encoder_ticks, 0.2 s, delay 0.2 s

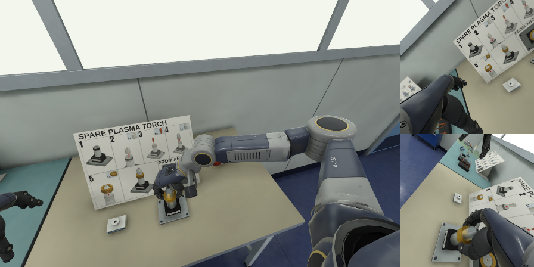R joints 35 89 -101 103 89 -43 -4, 431 -5 105, 0 0 -100, 32 95 0, 35, tips 16 22 124, 25 73 125, 6 73 125, -10 42 57, -22 42 52. L joints 85 60 -54 126 65 -101 20, 378 334 213, 0 0 -100, -100 0 0, 96, tips 15 12 123, 21 -106 124, 4 -106 125, -13 -107 122, -28 -104 102. Torso joints 545. Base. Camera 115 -23 617, 75 -21 -63, -27 -96 0
2449,3063,904,3220,3062,1560,2000,35,16,22,124,25,73,125,6,73,125,-10,42,57,-22,42,52,3012,2735,1439,3484,2792,897,2276,96,15,12,123,21,-106,124,4,-106,125,-13,-107,122,-28,-104,102,545,0,0,2048

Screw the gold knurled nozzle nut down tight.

2407,3078,886,3324,2687,1442,2666,21,16,37,120,23,63,123,6,64,123,-11,43,56,-21,42,51,3012,2734,1438,3485,2792,898,2276,96,15,12,123,21,-106,124,4,-106,125,-13,-107,122,-28,-104,102,544,0,0,2048
